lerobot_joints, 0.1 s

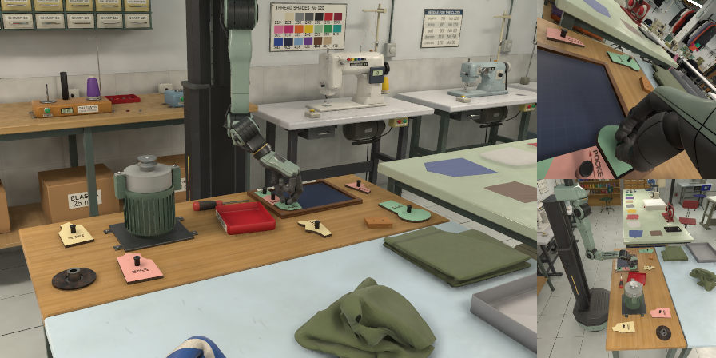R joints 26 -4 111 37 -89 -62, 485 -44 40, 5 5 -100, 74 67 7, 5, tips 19 43 148, 31 65 150, 9 68 150, -13 50 72. Torso joints 691. Base. Camera 1879 -995 679, -80 50 -32, 53 85 2
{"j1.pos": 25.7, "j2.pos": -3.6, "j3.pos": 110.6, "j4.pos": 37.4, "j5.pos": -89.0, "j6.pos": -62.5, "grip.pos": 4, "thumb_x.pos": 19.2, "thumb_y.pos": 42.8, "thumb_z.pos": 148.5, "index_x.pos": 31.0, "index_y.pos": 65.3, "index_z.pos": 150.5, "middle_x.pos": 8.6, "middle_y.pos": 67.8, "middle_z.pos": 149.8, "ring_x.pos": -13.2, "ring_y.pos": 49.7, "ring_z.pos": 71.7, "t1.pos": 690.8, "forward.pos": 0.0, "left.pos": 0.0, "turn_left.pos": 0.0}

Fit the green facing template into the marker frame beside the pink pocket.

{"j1.pos": 26.3, "j2.pos": -3.3, "j3.pos": 110.2, "j4.pos": 37.6, "j5.pos": -89.3, "j6.pos": -63.1, "grip.pos": 0, "thumb_x.pos": 20.2, "thumb_y.pos": 49.0, "thumb_z.pos": 147.6, "index_x.pos": 30.1, "index_y.pos": 61.8, "index_z.pos": 149.2, "middle_x.pos": 8.4, "middle_y.pos": 66.5, "middle_z.pos": 149.5, "ring_x.pos": -13.1, "ring_y.pos": 49.8, "ring_z.pos": 71.6, "t1.pos": 690.8, "forward.pos": 0.0, "left.pos": 0.0, "turn_left.pos": 0.0}
